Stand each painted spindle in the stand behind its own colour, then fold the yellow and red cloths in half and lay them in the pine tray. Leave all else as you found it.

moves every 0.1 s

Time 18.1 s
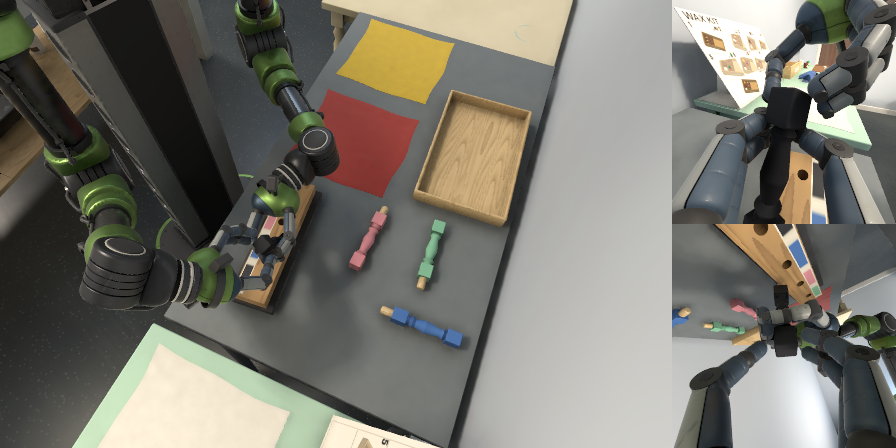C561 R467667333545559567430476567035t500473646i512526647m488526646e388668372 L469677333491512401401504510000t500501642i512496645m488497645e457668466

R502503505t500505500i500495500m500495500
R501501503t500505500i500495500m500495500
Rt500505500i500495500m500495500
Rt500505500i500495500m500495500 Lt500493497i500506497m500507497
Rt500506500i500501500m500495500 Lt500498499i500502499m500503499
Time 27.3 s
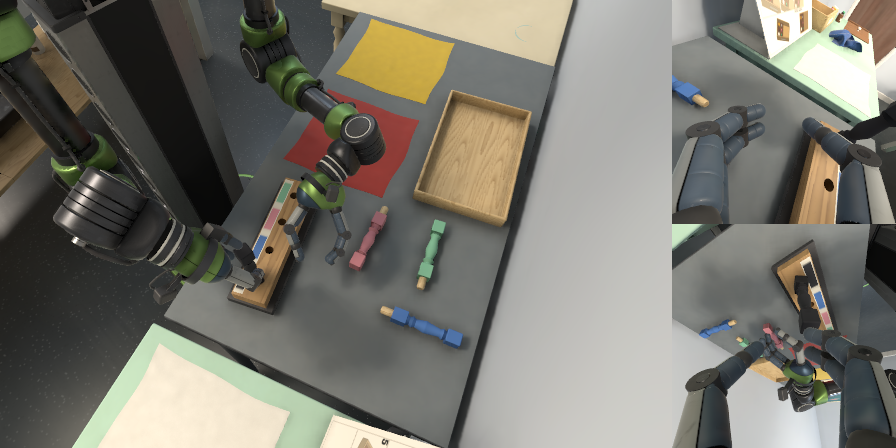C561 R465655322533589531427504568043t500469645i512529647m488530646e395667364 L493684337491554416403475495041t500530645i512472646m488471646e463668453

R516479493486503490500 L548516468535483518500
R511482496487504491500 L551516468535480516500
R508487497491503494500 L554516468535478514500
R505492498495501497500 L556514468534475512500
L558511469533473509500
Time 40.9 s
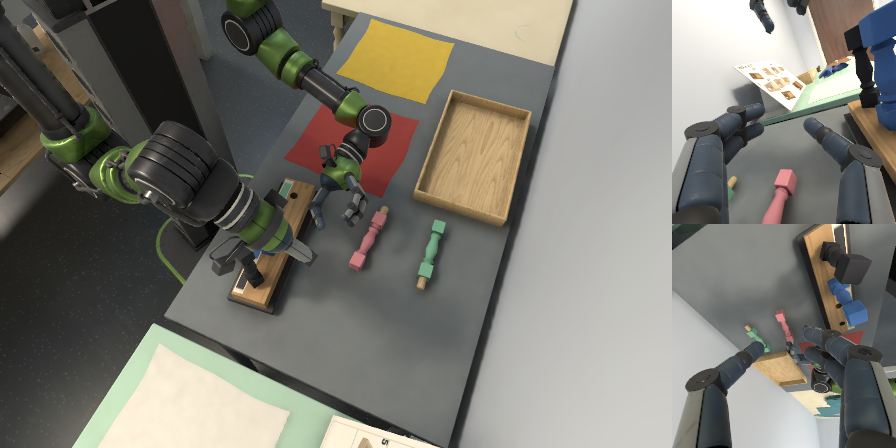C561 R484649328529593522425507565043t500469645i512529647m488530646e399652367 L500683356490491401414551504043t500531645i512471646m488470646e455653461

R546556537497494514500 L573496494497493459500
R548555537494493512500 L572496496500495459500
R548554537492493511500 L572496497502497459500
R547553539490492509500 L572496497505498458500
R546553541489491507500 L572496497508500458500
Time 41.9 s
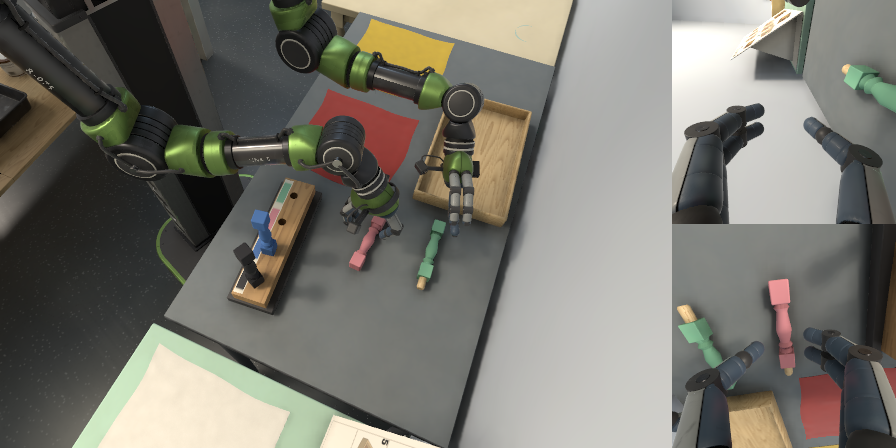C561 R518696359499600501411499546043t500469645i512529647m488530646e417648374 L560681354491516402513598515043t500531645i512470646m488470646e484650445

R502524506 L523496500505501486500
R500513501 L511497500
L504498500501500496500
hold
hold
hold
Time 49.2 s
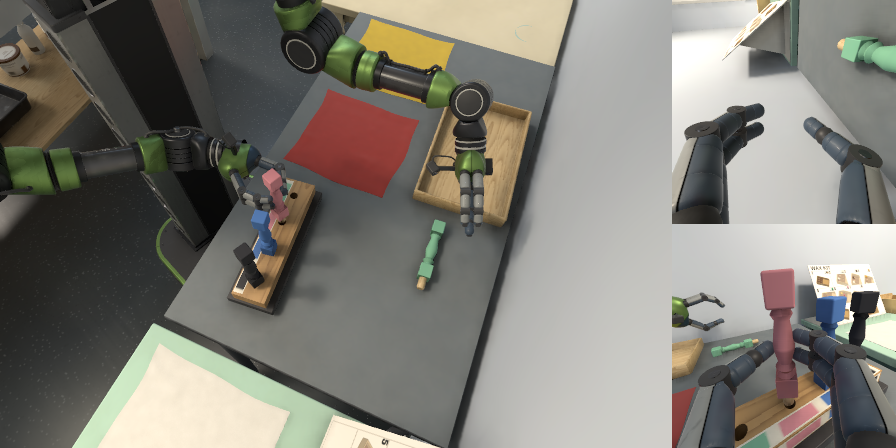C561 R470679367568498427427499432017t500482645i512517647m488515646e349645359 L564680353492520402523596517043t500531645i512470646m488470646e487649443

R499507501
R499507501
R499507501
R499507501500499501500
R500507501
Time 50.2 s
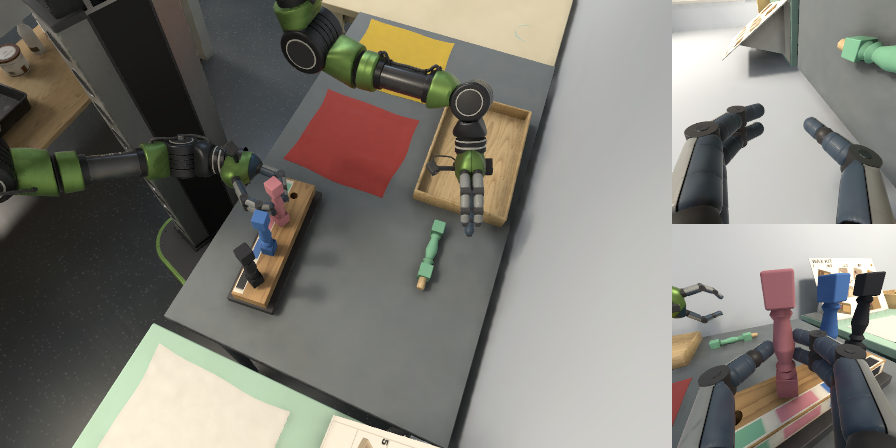C561 R470685367569499427427498431017t500482645i512517647m488515646e351646360 L564680353492520402523596517043t500531645i512470646m488470646e487649443

hold
hold
hold
Rt500506498i500494498m500495498
Rt500501500i500499500m500499500
Rt500499500i500501500m500501500
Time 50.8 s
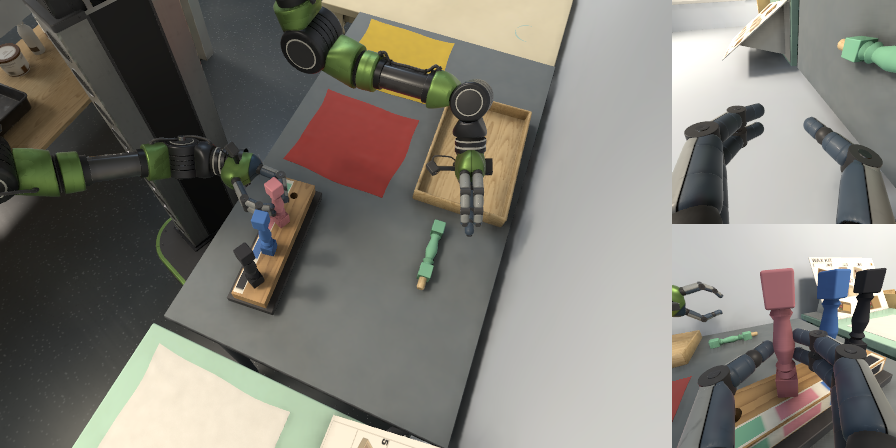C561 R470686367569499427427498431018t500481645i512517647m488516646e351646360 L564680353492520402523596517043t500531645i512470646m488470646e487649443

Rt500497500i500503500m500503500
Rt500496500i500504500m500504500
Rt500493500i500508500m500508500
Rt500495500m500507500
hold
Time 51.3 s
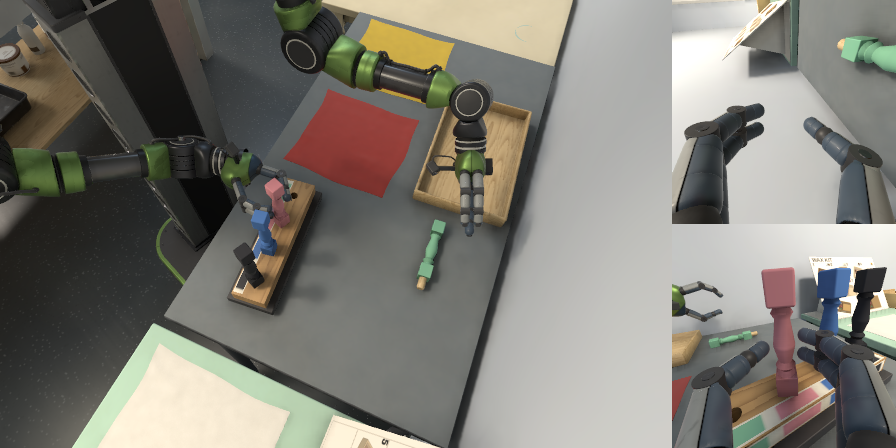C561 R470686367569499427427498431032t500474645i512525647m488523647e351646360 L564680353492520402523596517043t500531645i512470646m488470646e487649443

Rm500503500
Ri500500499
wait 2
R496498505500500499500 L498501500502502497500
R491496511 L497502500504505492500
R483492519499500498500 L496504499509511485500
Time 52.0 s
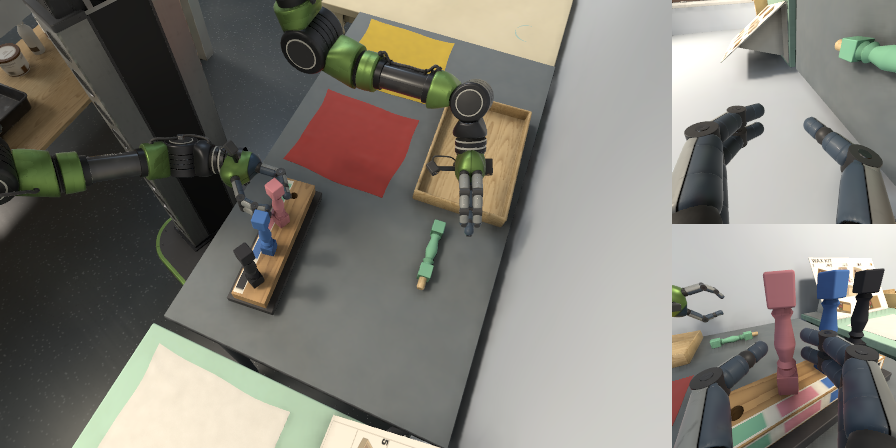C561 R469685369569498427427499431035t500473645i512526646m488526647e352646359 L564680353490522403526595519043t500531645i512470646m488470646e488649443

R478487523499500498500 L495506499513517478500
R478477520498500496500 L494507498518522472500
R483466514498499493500t500495500i500505500m500504500 L493508498520526468500
R489450506498499488500t500487500i500513500m500513500 L492508498522528467500
R494436500498498485500 L491509499524530467500
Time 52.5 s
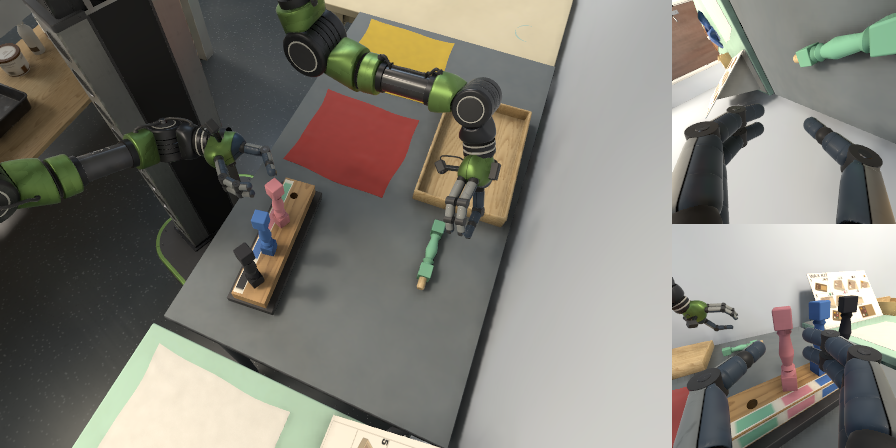C561 R462677375569493428428501431040t500471645i512528646m488528647e354644348 L562684353477547415561575525043t500531645i512470646m488470646e489648439

R502426496501499483500 L489510499525530469500
R509423493504500482500 L487512499526531470500
R520426492511501482500t500498500 L486512499526532472500
R528432491516501484500 L487511499526533473500
R531441492517500486500 L487509500527533474500
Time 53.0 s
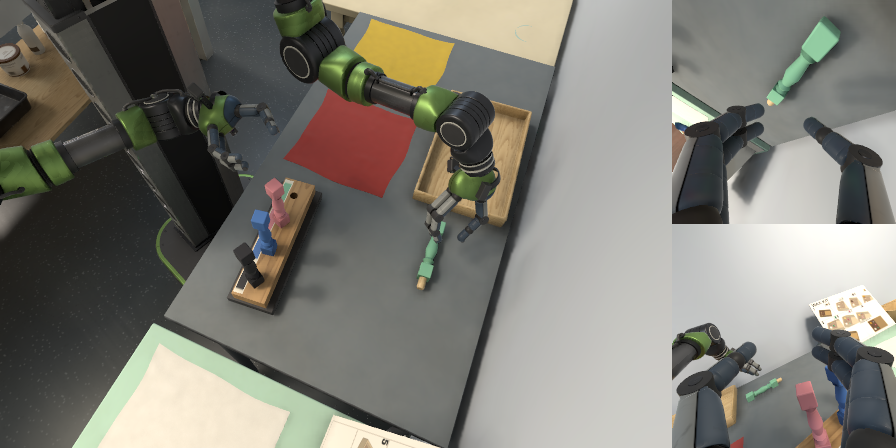C561 R465647373566483427431523432061t500460645i512538646m488539647e349643352 L557690353475584451594533508043t500531645i512470646m488470646e488647433

R527451493515499488500 L488508500527532475500
R518464495510499491500 L489507500525529477500
R510475496505499494500 L490508500521525480500
R504486498502499497500 L493513500516518485500
L495519500511512490500
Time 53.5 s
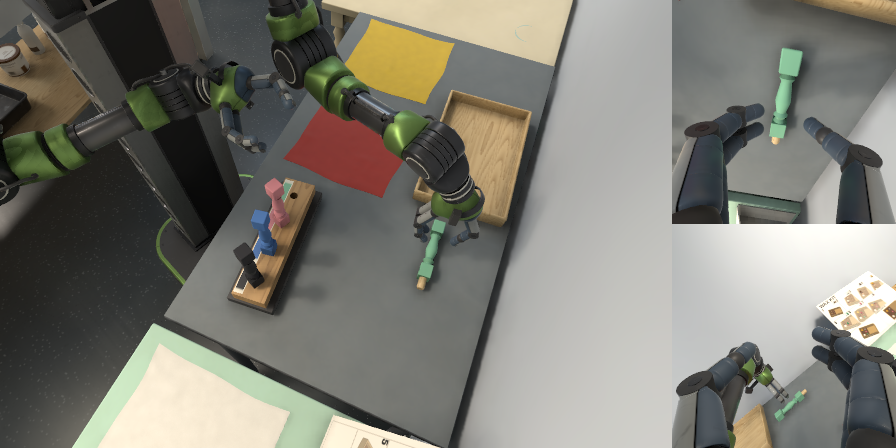C561 R475630370564486425436544437061t500460645i512538646m488539647e352646360 L553695353496600495596502471043t500531645i512470646m488470646e484647429

L497520501506507495500
L498517501
L499511501
hold
hold
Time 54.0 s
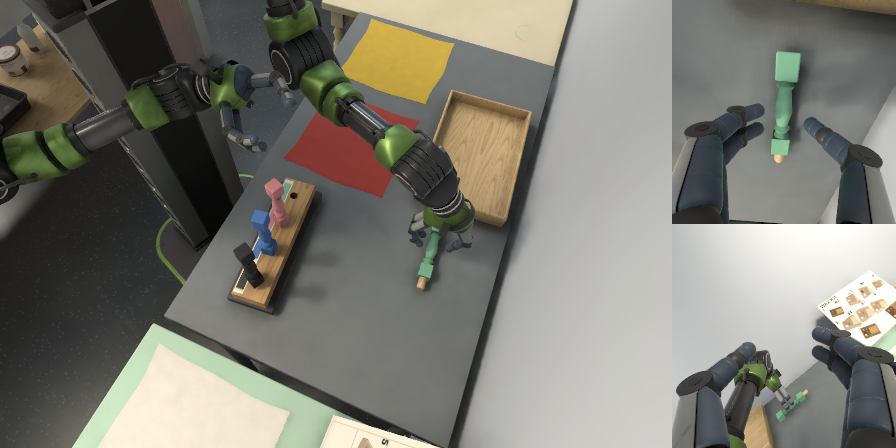C561 R475629370565486425436544437061t500460645i512538646m488539647e352646360 L552701354500600500594500465043t500531645i512470646m488470646e483647428

hold
hold
hold
L500499501
L501499502
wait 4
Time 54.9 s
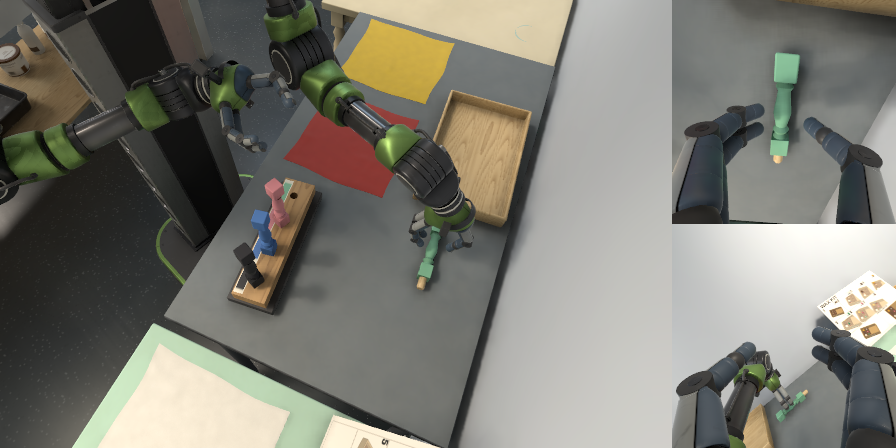C561 R475629370565486425436544437061t500460645i512538646m488539647e352646360 L553701354500600500594500465043t500531645i512470646m488470646e483647428

L498506500
L497512499
L497518499
L498519500t500496500i500504500m500504500
L498516500i500505500
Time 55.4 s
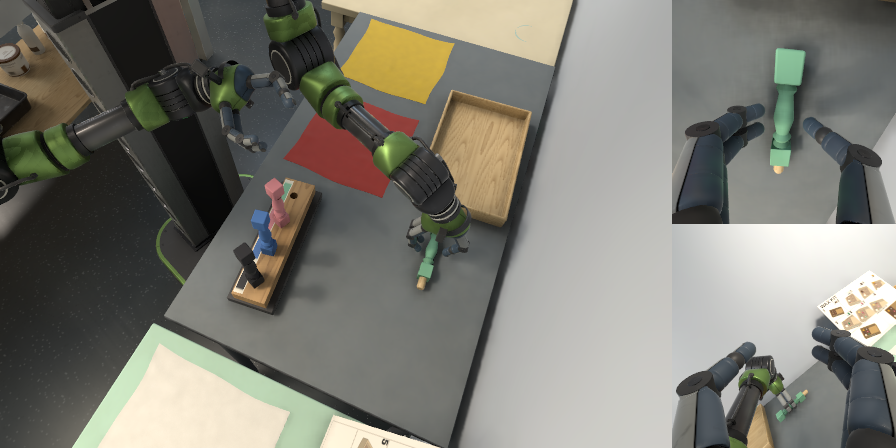C561 R475629370565486425436544437061t500460645i512538646m488539647e352646360 L552707353500600500594500465040t500529645i512472646m488472646e483647428

L499512501t500496500m500504500
Lt500496500i500505500m500504500
Lt500496500i500505500m500504500
Lt500496500m500504500
Lt500496500i500505500m500504500
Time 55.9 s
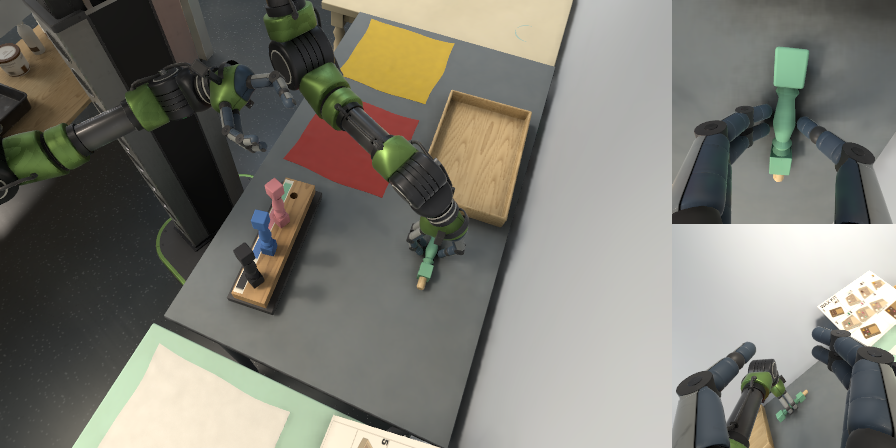C561 R475629370565486425436544437061t500460645i512538646m488539647e352646360 L552709353500600500594500465027t500523645i512479646m488478646e483647428

Lt500496500i500504500m500504500
Lt500496500i500504500m500504500
Lt500496500i500505500m500504500
Lt500501500i500500501m500504500
Lm500504500
L499500500t500498499i500502499m500499500
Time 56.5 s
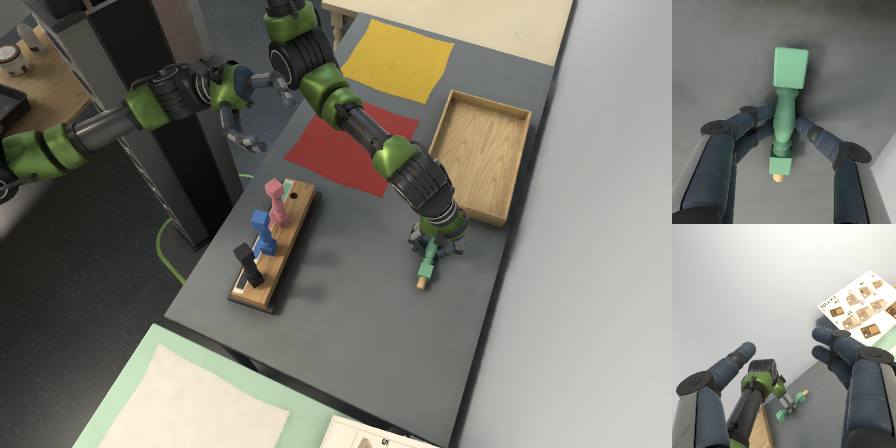C561 R475629370565486425436544437061t500460645i512538646m488539647e352646360 L552709354500600500594500465021t500521645i512482647m488483647e483647428

Lt500491497i500507497m500503498
Lt500485495i500512496m500508497
Lt500483493i500514495m500512495
Lt500484494m500513496
L500495501
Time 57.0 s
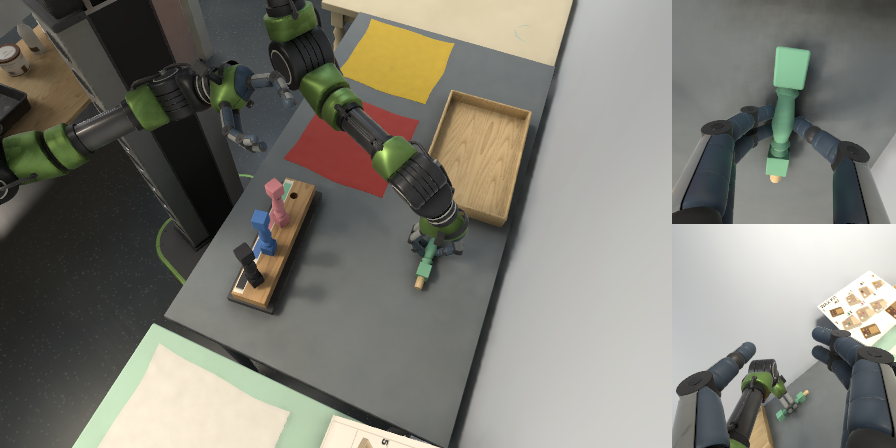C561 R475629370565486425436544437061t500460645i512538646m488539647e352646360 L552710353500600500594500465017t500517644i512483646m488483646e483647428

L500488501i500514495
L497479500499498501500
L493471498495496503500
L484468495489492507500
L474470491481487513500
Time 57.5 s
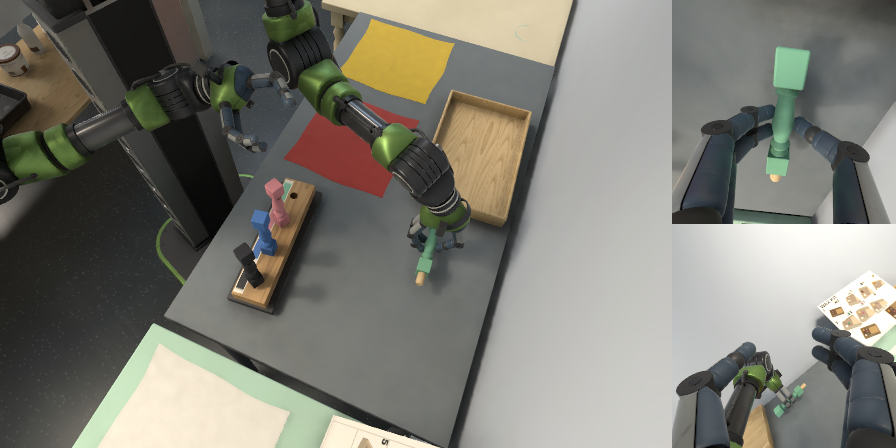C561 R475629370565486425436544437061t500460645i512538646m488539647e352646360 L549700352496600492595502470017t500517644i512483646m488483646e482647429

L464472488475483519500
L458473486472480523500
L455471485470479526500
L454469486470479528500
L455466487471479530500
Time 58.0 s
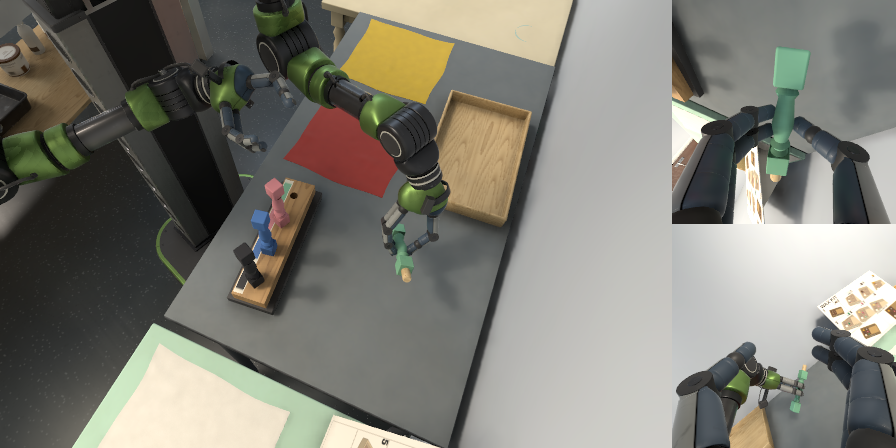C561 R475629370565486425436544437061t500460645i512538646m488539647e351646360 L531688345473582449596527493017t500517644i512483646m488483646e475651439

L456465489473480532500
L456464491474481534500
L456466493475483536500
L458467495477484538500
L460469495479485539500
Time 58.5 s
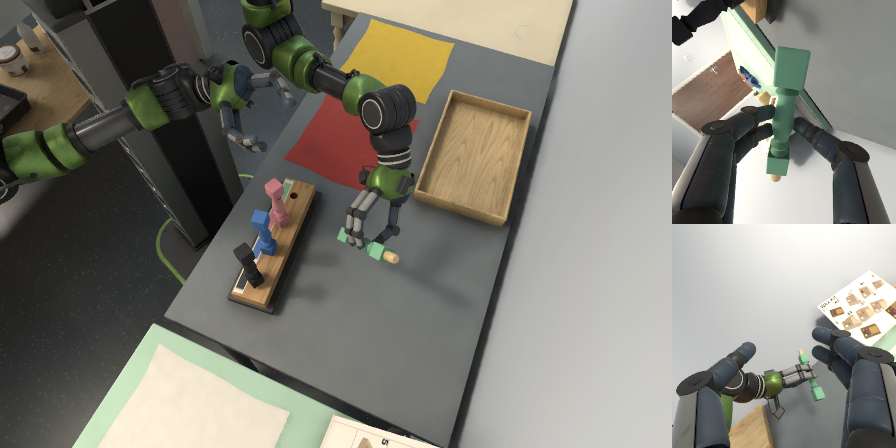C561 R475629370565486425436544437061t500460645i512538646m488539647e351646360 L512673340460539417572570499017t500517644i512483646m488483646e467653450

L464472496483487537500
L469477497486489533500
L476482499490492526500
L484487500494495518500
L490491500496497511500
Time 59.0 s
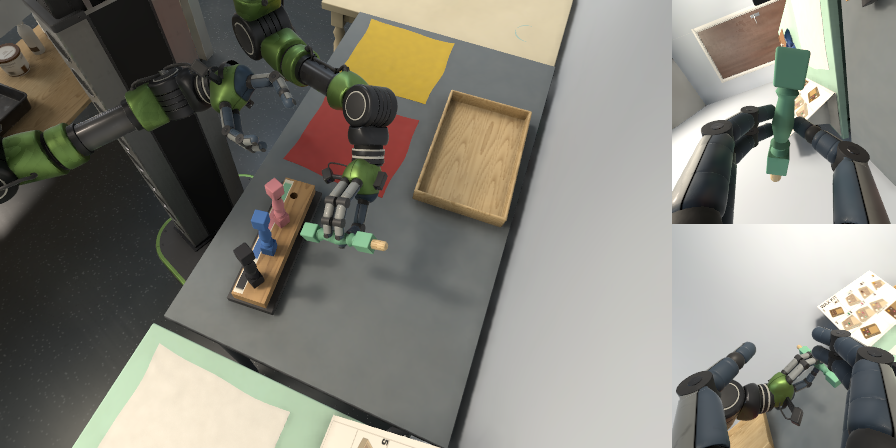C561 R475629370565486425436544437061t500460645i512538646m488539647e351646360 L502664339463510408541591493017t500517644i512483646m488483646e460653457

Lt500486495m500513495
hold
hold
hold
B499502504
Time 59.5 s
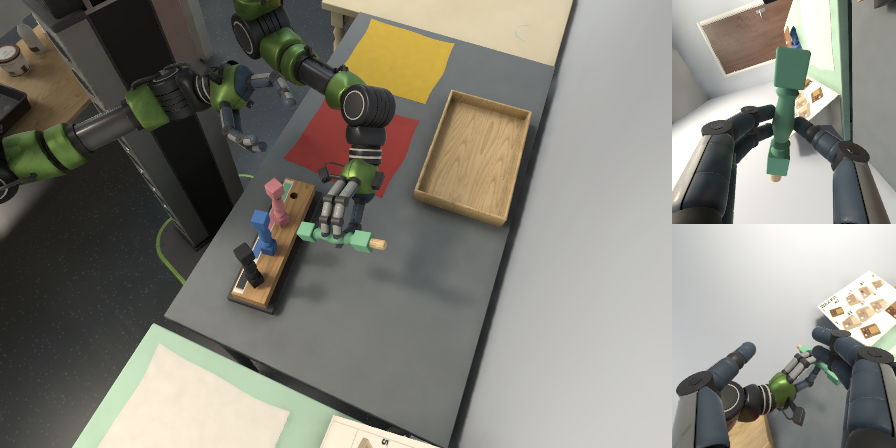C561 R475629370565486425437544437061t500460645i512538646m488539647e352646360 L501663338464506407537593492017t500518644i512484646m488484646e460653458

B494508516
B488515532
B482522548
B478528560
B475532567
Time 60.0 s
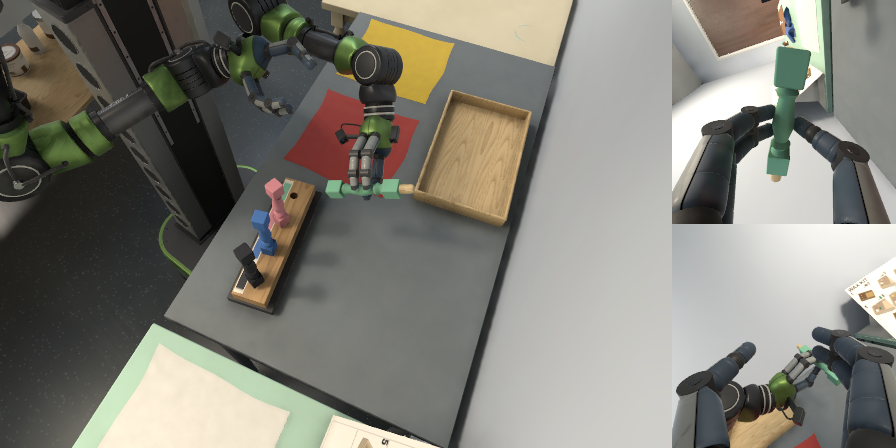C561 R485629395576486436447544427061t500460645i512538646m488539647e363646364 L515663368479506402538593498017t500518644i512484646m488484646e457653476

B474532568
B475530565
B478526558
B483521546
B489513530
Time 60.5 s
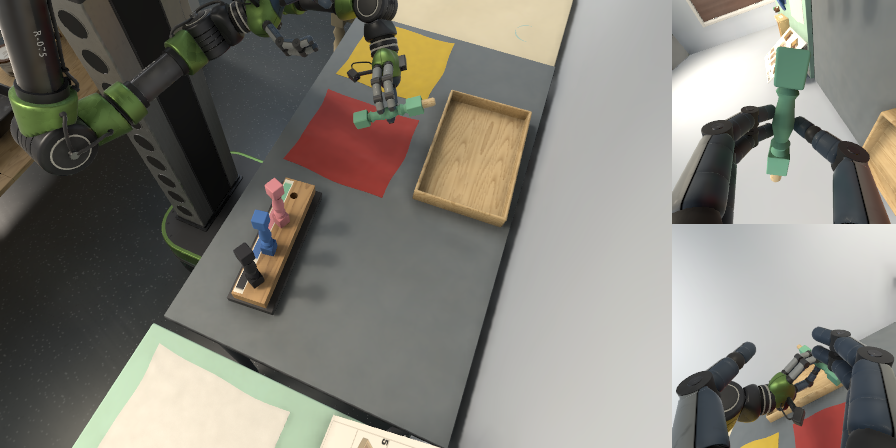C561 R491629431587486453464544418061t500460645i512538646m488539647e379646375 L527663410500506400537593506017t500518644i512484646m488484646e447653505

B495506513
hold
hold
hold
hold
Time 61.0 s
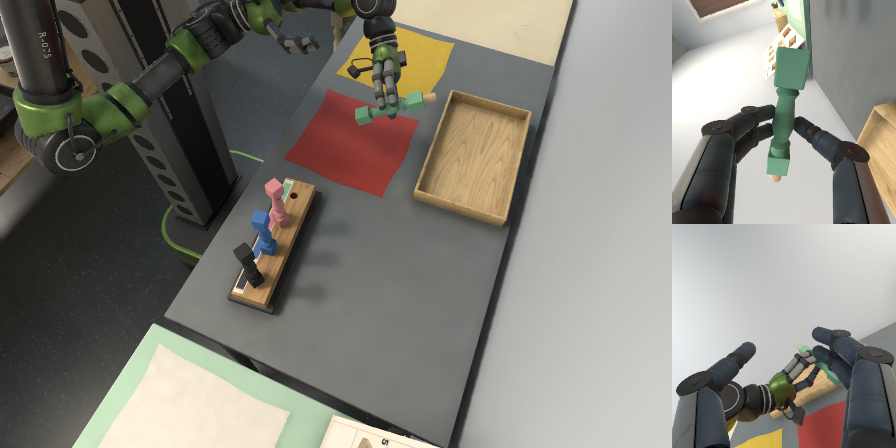C561 R491629431588486454464545418061t500460645i512538646m488539647e381646376 L527663411501507400537593506017t500518644i512484646m488484646e445653507

hold
hold
hold
hold
L496500497498500504500
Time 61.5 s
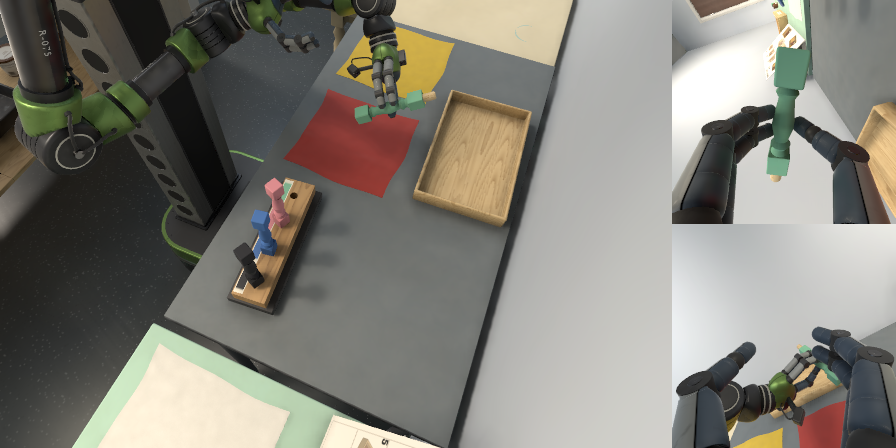C561 R491629431588486455464544418061t500460645i512538646m488539647e381646376 L527663412501506400537593506017t500518644i512484646m488484646e445653507

L491500495496499509500
L482502490493499520500m500514494
L473504485490498529500
L465506481488498538500
L461507479487498543500
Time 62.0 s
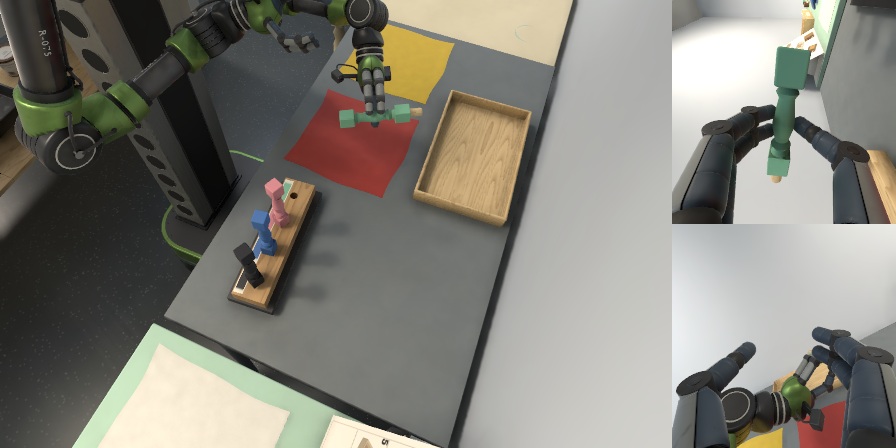C561 R491629432588486455464544418061t500460645i512538646m488539647e381646376 L520664407503496400508600496017t500518645i512484646m488484646e443653509

L459506479487499547500
L460505479489500548500
L460504478491501549500
L461502477494503549500
L460502476496505550500
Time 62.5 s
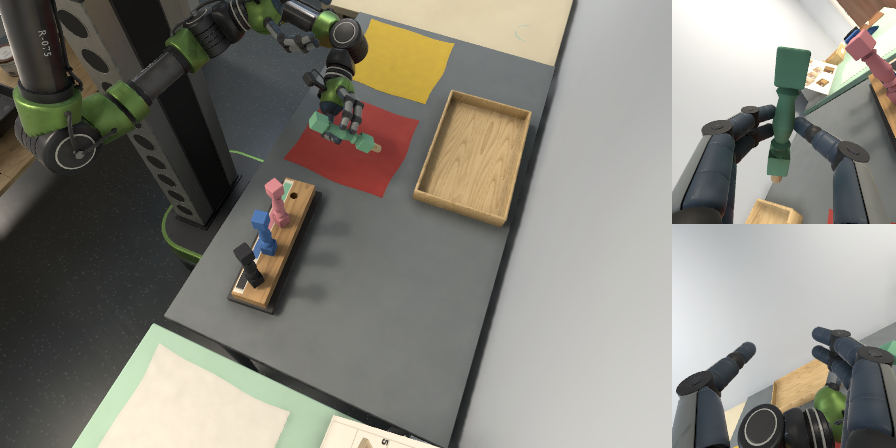C561 R491629431588486454464544418061t500460645i512538646m488539647e381646376 L502666396512485402437576481017t500518645i512484646m488484646e442653511

L459502476499506549500
L456502476501508548500
L455503478503510547500
L456505481504511542500
L460508484505511537500
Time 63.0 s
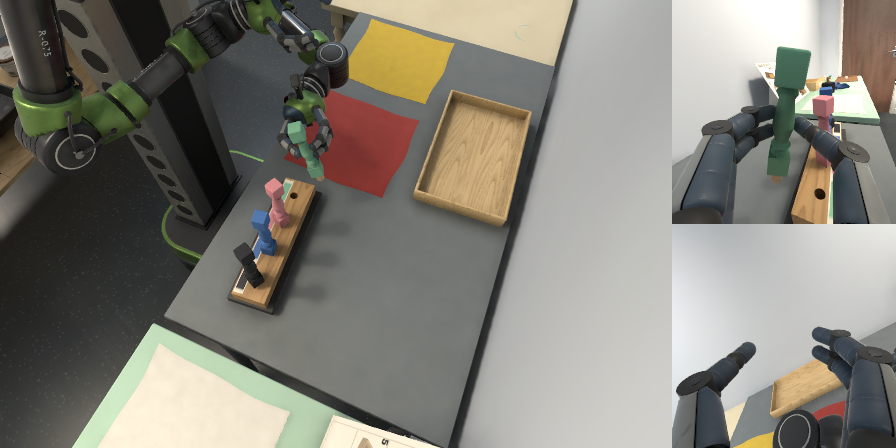C561 R491629431588486454464544418061t500460645i512538646m488539647e381646376 L484668386507495400402519492017t500518645i512484646m488484646e444653510

L469515489504509527500
L479520493503507519500
L488521497
L494517499
L497511500
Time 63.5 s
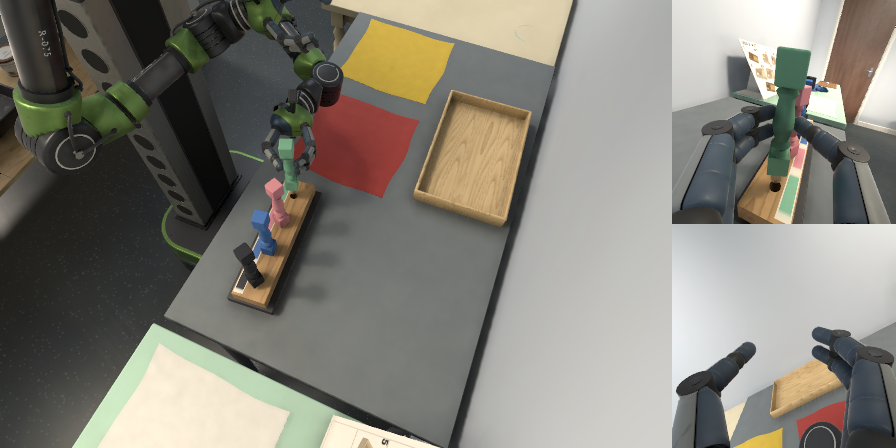C561 R491629431588486455464544418061t500460645i512538646m488539647e381646376 L477676384500499400400498500017t500518645i512484646m488484646e446653508

L499505501500500500500
hold
hold
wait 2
L500501501
L500503501499500501500
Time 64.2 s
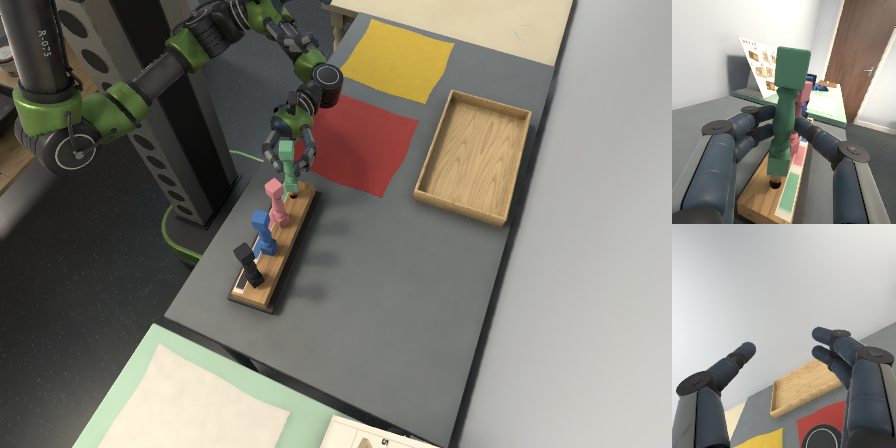C561 R491629431588486455464544418061t500460645i512538646m488539647e381646376 L477677384500499400400498500017t500518645i512484646m488484646e446653507

L500505501
L500506501
L500507501
L500507501
L500507500
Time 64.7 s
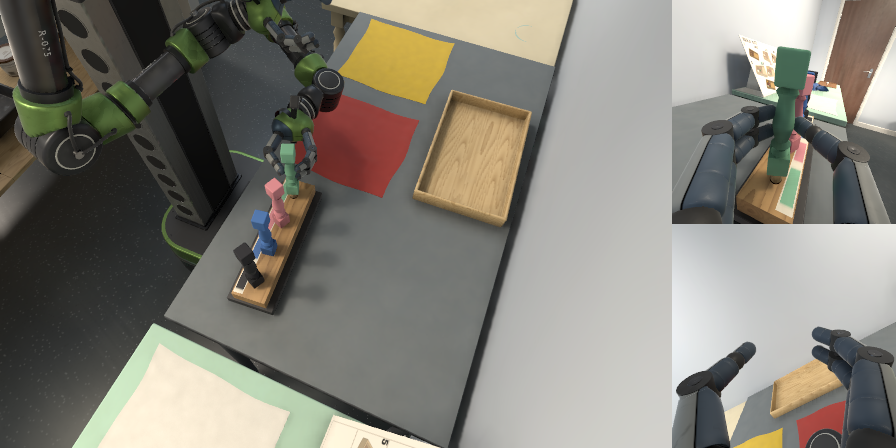C561 R491629431588486455464544418061t500460645i512538646m488539647e381646376 L477680384500499400400497500017t500518645i512484646m488484646e447654507

L499507500
L499507500
L499507501
L499507501
L499506501
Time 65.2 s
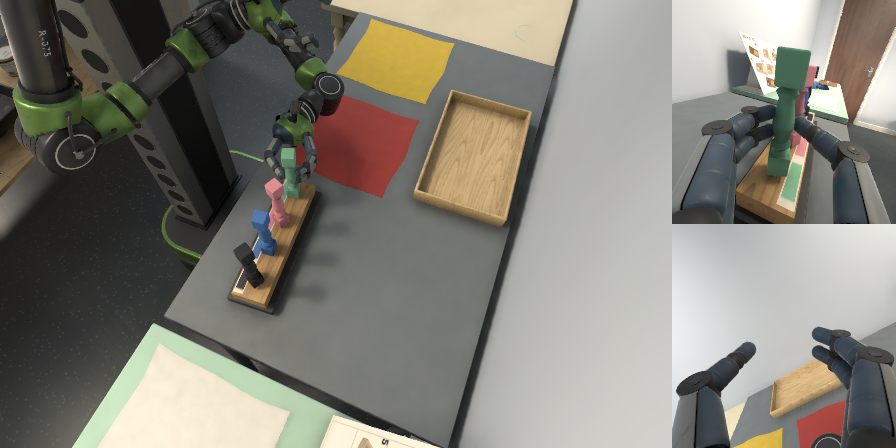C561 R491629431588486455464544418061t500460645i512538646m488539647e381646376 L477683384500498400400497500017t500518645i512484646m488484646e448654506

L499507501
L499507501
L500506501
hold
hold
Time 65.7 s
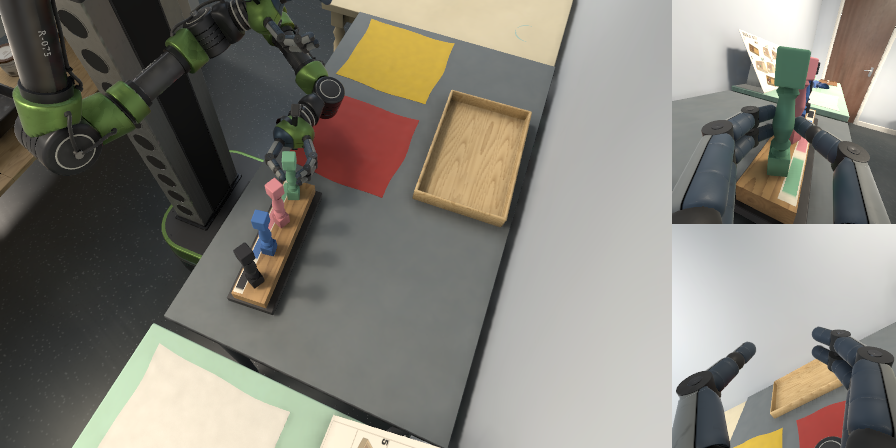C561 R491629431588486455464544418061t500460645i512538646m488539647e381646376 L477685384500498400400497500017t500518645i512484646m488484646e448653505

L499501501
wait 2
Lt500491497i500508497m500508497
Lt500499500i500501500m500501500
Lt500501500i500499500m500499500
Lt500502500i500497500m500498500
Lt500503500i500497500m500497500
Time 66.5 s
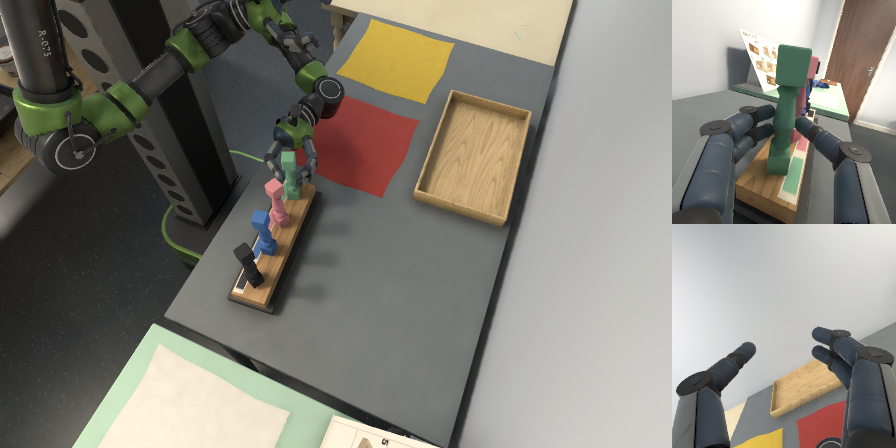C561 R491629431588486455464544418061t500460645i512538646m488539647e381646376 L477685384500499400400497500022t500521645i512482647m488482646e448653505

Lt500506500i500492500m500494500
Lt500506500m500493500
hold
hold
hold
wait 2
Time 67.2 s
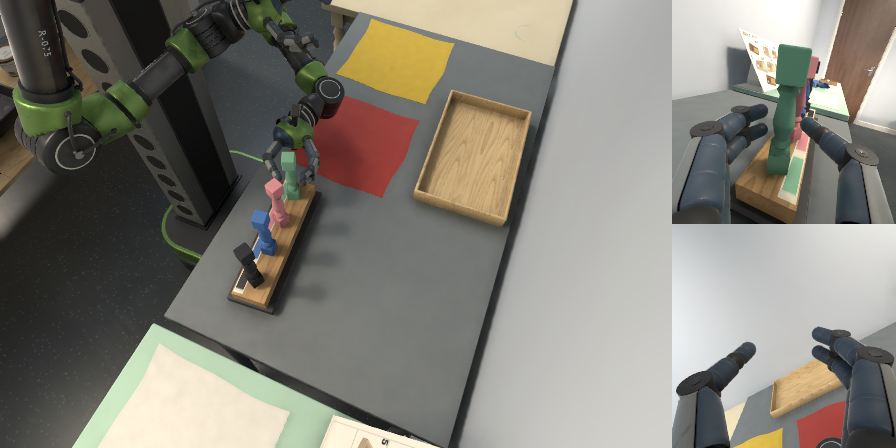C561 R491629431588486455464544418061t500460645i512538646m488539647e381646376 L477685384500499400400497500035t500527645i512474647m488475646e448653505

L500498508m500499501
L501497517
L505497531502499501500
L510497542505497503500
L522501548511494507500
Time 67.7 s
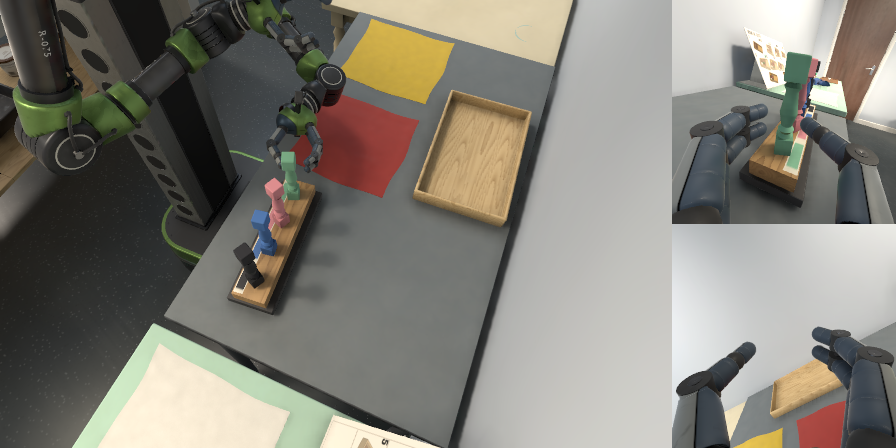C561 R491629431588486455465544418061t500460645i512538646m488539647e381646376 L479685392501501400400495499036t500527645i512474647m488474647e444653510

L534505550517491512500t500504501i500496500m500496500
L542510550521488516500t500513501i500487500m500488500
L545513551524485519500t500512500m500488500
L544514552525483521500
L542514553525481522500
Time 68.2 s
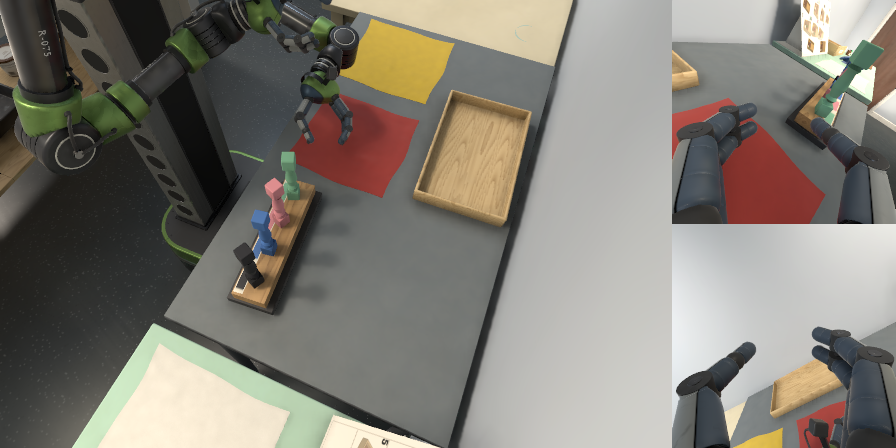C561 R491629431588486455465544418061t500460645i512538646m488539647e381646376 L495689414514531406405477478059t500539646i512463647m488463647e434652515

L540514554525480523500
R500500501501500500500 L538513555525479524500t500501500
R503504503504500502500 L536512557524477524500
R508509506509500504500 L535510557524476524500
R516519512519500508500 L534509558523474523500
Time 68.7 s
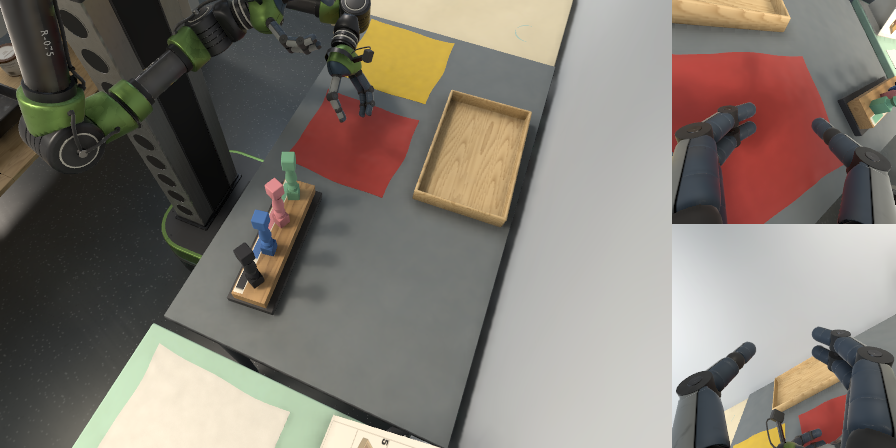C561 R493631432588491454463548421061t500460645i512538646m488539647e382647377 L512696440522570432432461438062t500540645i512461647m488461647e430652511

R523527517529501512500 L535507558522473523500
R530535521537504515500 L535506559521471522500
R534539524541506517500 L536504559520469521500
R537542526543509519500 L537504559519467520500
R538544527542510520500 L537502559517466519500
